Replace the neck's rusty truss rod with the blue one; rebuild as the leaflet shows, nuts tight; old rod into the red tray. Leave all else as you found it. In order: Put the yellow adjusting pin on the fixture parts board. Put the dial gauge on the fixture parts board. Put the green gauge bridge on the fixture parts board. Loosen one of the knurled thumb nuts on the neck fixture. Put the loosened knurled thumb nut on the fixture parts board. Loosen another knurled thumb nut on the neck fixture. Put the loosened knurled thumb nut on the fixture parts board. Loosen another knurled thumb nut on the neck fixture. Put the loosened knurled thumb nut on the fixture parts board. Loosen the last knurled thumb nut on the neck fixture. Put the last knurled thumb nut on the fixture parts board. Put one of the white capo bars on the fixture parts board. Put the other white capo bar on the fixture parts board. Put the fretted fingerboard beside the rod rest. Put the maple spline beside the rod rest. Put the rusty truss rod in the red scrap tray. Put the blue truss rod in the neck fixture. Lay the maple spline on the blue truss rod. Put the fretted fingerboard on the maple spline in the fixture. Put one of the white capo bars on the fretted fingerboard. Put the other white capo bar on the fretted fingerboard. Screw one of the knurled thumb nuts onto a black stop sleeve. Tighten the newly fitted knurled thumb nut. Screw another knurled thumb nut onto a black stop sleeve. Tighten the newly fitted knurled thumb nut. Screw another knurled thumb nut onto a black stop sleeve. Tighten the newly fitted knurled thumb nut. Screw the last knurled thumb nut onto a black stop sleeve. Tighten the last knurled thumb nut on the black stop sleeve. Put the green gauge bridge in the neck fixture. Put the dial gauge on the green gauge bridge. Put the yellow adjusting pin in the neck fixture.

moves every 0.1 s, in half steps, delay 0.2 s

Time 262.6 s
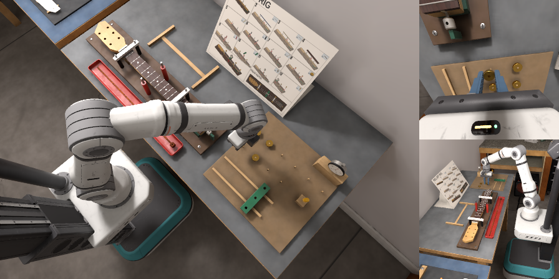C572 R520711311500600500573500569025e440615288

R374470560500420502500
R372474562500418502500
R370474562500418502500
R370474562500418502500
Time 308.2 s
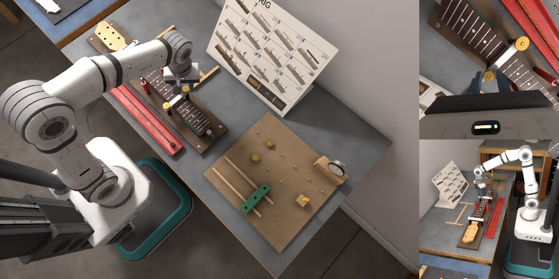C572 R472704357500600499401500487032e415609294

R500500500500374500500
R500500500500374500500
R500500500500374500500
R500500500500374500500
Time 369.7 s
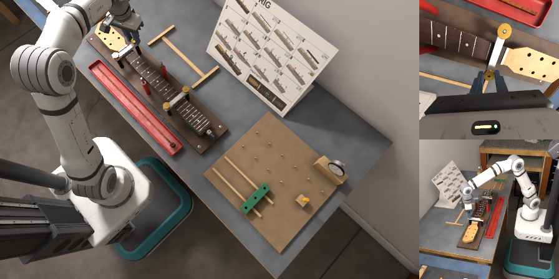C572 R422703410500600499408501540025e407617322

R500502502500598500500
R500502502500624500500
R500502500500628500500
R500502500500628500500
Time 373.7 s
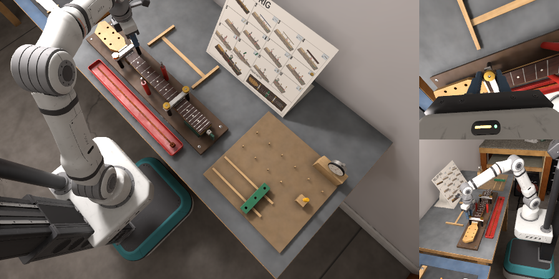C572 R422704410500600500557500418033e407617323

R500500500500374500500
R500500498500374498500
R500500498500374498500
R500498500500372500500
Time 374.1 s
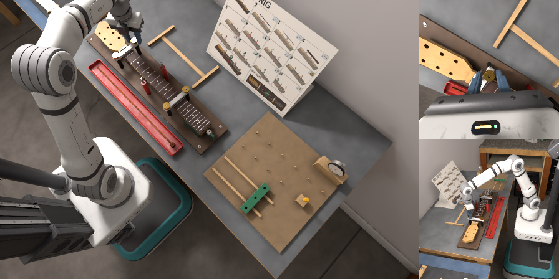C572 R422704410500600500600500493033e407617323

R500498500500372500500
R500500500500374500500
R498500500500374500500
R500500500500374500500
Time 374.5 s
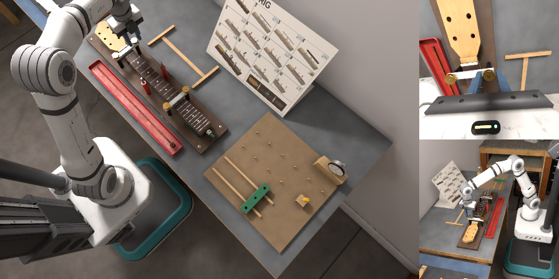C572 R422704410500600500567500574033e407617322

R500500500500374500500
R500500500500374500500
R500500500500382500467
R500500500500420500500
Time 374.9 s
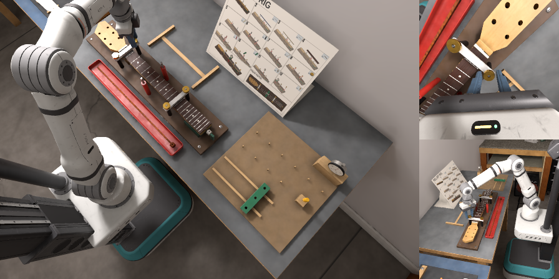C572 R422704410500600499485501599033e407617323

R500500500500474500500
R500500500500542500500
R500500500500594500500
R500500500500622500500
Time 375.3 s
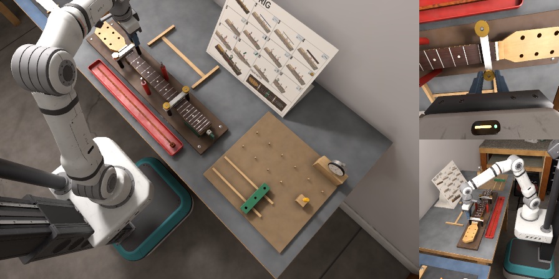C572 R422704410500600499434501575025e407617323

R500500500500628500500
R500500500500626500500
R500500500500626498500
R500500500500626498500
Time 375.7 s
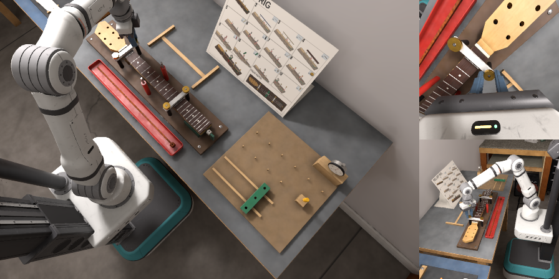C572 R422704410500600499504501600024e407617323

R500500500500626500500
R500500502500626500500
R500500502500628500500
R500500502502628500500
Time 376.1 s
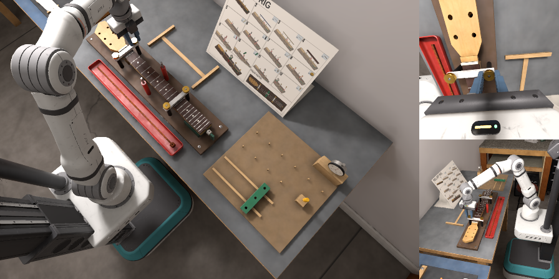C572 R422704410500600499580500560024e407617323

R500500502502626500500
R500500502500626500500
R500500502500626500500
R500500502500628500500
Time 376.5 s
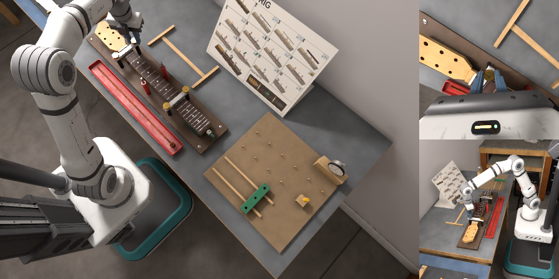C572 R422704410500600499597500474024e407617323

R500500502500628500500
R500500502500626498500
R500500500500626498500
R500500500500626500500
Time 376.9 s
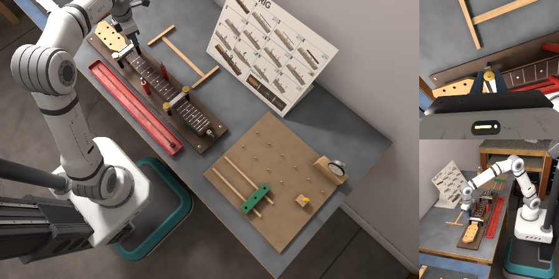C572 R422704410500600499540499408024e407617323

R500500500500626500500
R500500500500626500500
R500500500500628500500
R500500500500628500500
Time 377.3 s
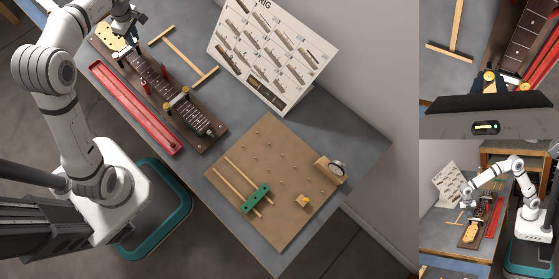C572 R422704410500600499454499411024e407617323

R500500500500618500500
R500500500500576500500
R500500500500532500500
hold
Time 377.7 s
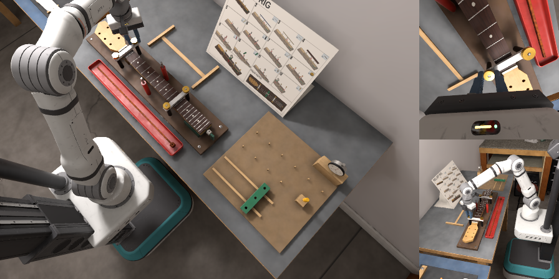C572 R422704410500600499402500480024e407617323

hold
R500500500500502500510
R500500500500494500508
R500500500500452500500
R500500500500406500500
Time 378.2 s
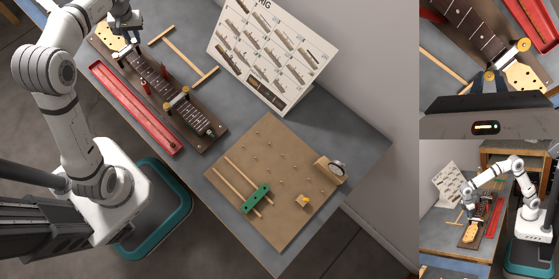C572 R422704410500600499400500494024e407617323

R500500500500380500500
R500498500500374500500
R500498500500374500500
R500498500500374500500
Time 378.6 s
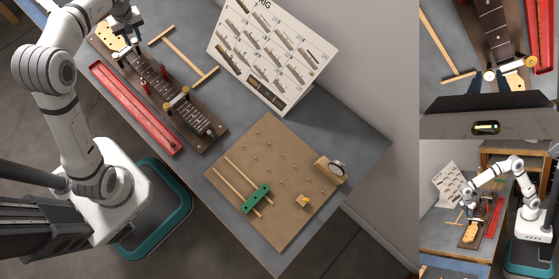C572 R422704410500600499418500443032e407617323

R500500500500372500500
R500500500500372500500
R500500500500374500500
R500500500500374500500
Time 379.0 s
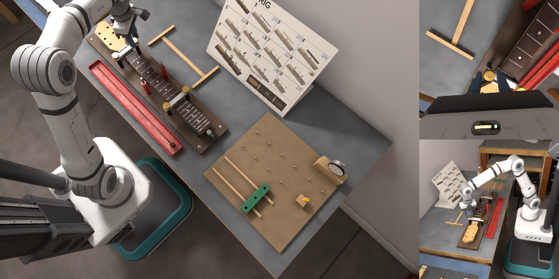C572 R422704410500600499493499400032e407617323

R500500500500374500500
R500500498500374500500
R500500498498374500500
R500498500498374500500
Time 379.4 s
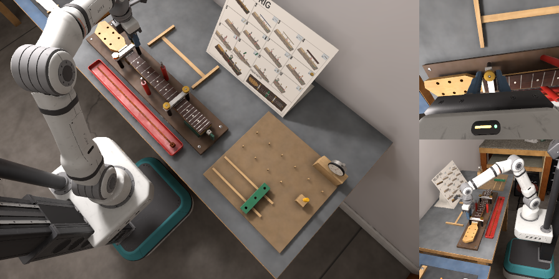C572 R422704410500600500574500432032e407617323

R500500502500374500500
R500500500500374500500
R500500498500372500500
R500500500500372500500
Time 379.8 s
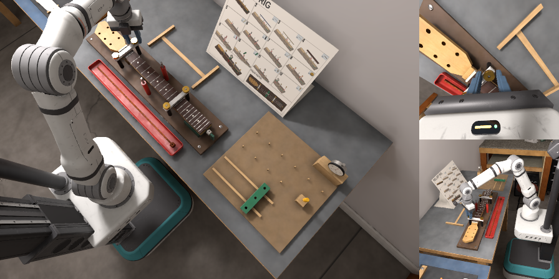C572 R422704410500600499599500515032e407617323

R500500500500374500500
R500498500500374500500
R500498500500374500500
R500500500500374500500
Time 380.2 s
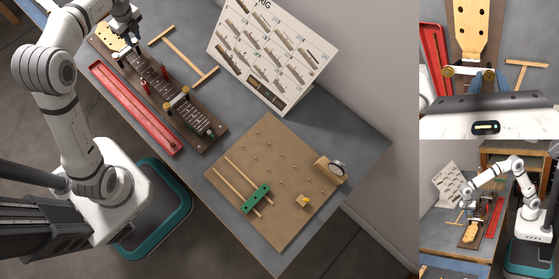C572 R422704410500600499550501587032e407617323

R500500500500374500500
R500500500500380500468
R500500500500420500500
R500500500500474500500
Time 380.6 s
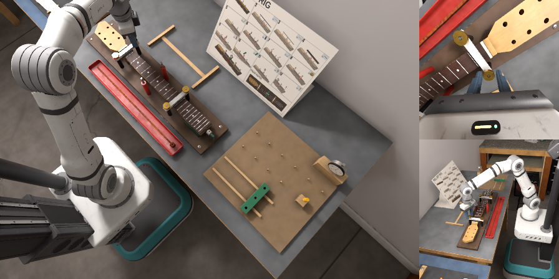C572 R422704410500600499463501593032e407617323

R500500500502542500500
R500500500502596500500
R498500500500622500500
R498500500500626502500
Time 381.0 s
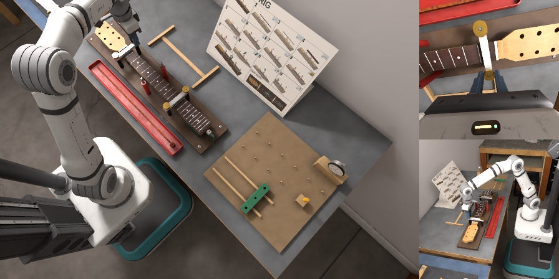C572 R422704410500600499442501582024e407617323

R498500500500626500500
R498500500500626500500
R498500500500626500500
R498500502502628500500
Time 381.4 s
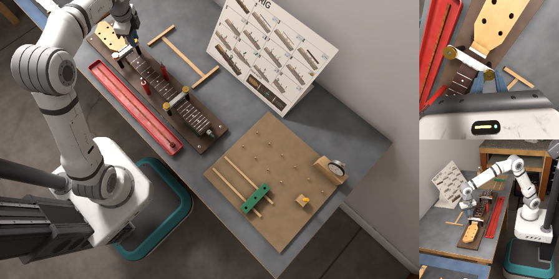C572 R422704410500600499526501597024e407617323

R498500502502628500500
R500500502502626500500
R500500502502626500500
R500500502502626500500
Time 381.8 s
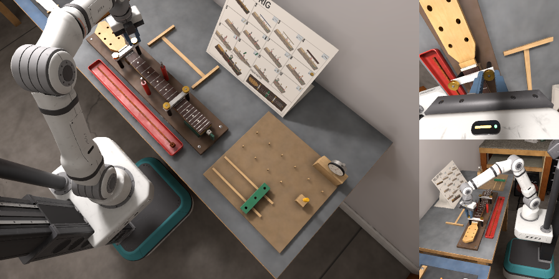C572 R422704410500600499592500540024e407617323

R500500502502628500500
R500500502500628500500
R500500502500626500500
R500500502500626500500
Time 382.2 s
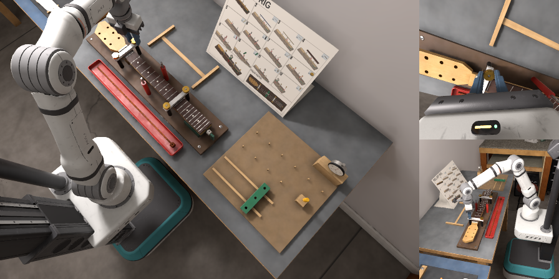C572 R422704410500600499588500453024e407617323

R500500502500626500500
R502500502500626498500
R502500500500628498500
R502500500500628500500
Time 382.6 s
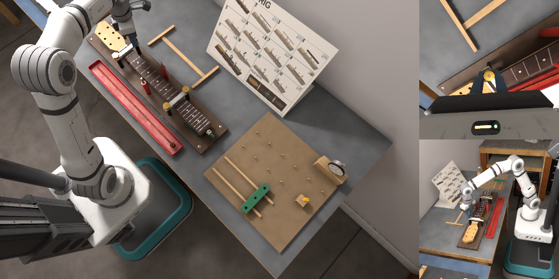C572 R422704410500600499519499402024e407617323

R502500500500626500500
R502500500500626500500
R500500500500626500500
R500500500500620500510
